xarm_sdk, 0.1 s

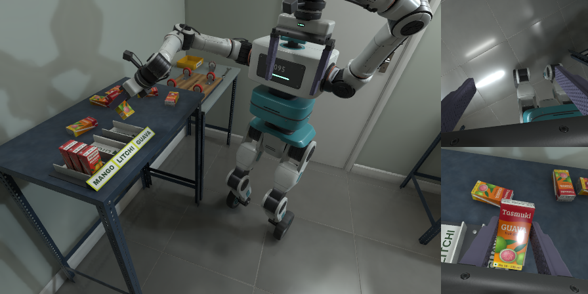R 639 -396 124, 25 -69 -68, -94 -33 -1, 49. L 412 157 313, 0 0 -100, 0 -100 0, 128. Base. Camera 1059 399 573, -64 -46 -61, -62 78 6
right.set_servo_cartesian([638.9, -396.4, 124.0, -179.0, -47.5, -71.6])
right.set_gripper_position(327)
left.set_servo_cartesian([412.1, 157.0, 312.6, -180.0, -0.1, 0.1])
left.set_gripper_position(850)
base.move(0.0, 0.0, 0.0)

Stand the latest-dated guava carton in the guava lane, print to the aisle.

right.set_servo_cartesian([651.4, -354.2, 122.8, -179.3, -52.3, -70.8])
right.set_gripper_position(315)
left.set_servo_cartesian([412.0, 157.0, 312.7, -180.1, -0.1, 0.1])
base.move(-0.1, 0.0, 0.0)
